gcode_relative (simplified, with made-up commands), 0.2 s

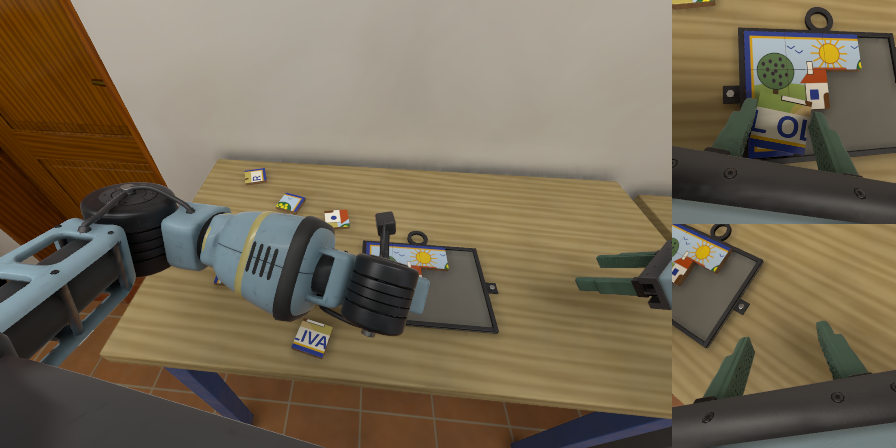R 540 -323 106, 41 51 -76, 77 -64 -1, 64. L 471 0 67, 61 -7 -79, -10 -99 1, 54. Base. Head 14 47. Camera 168 19 520, 66 16 -73, 24 -97 0

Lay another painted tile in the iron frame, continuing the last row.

T2 G91 G1 X-3.7 Y-26.1 Z-6.8 A-0.1 B0.3 C7.3 S44.8
